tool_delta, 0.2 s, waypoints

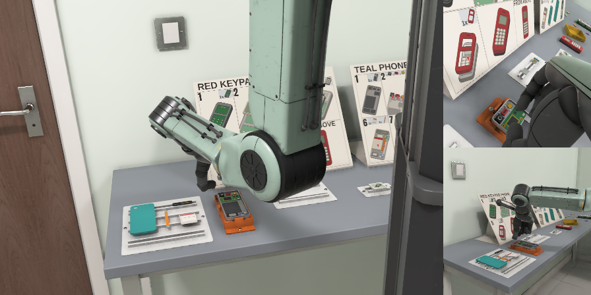R -32 488 977, -7 98 20, 91 -1 41, 11, tips 22 34 129, 23 76 131, 8 52 89, -13 49 79. Base. Camera 1350, -2 37 93, 100 6 0

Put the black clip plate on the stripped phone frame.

R507492500504501483497t500501498i501493497m500500499r500500499 B500500500
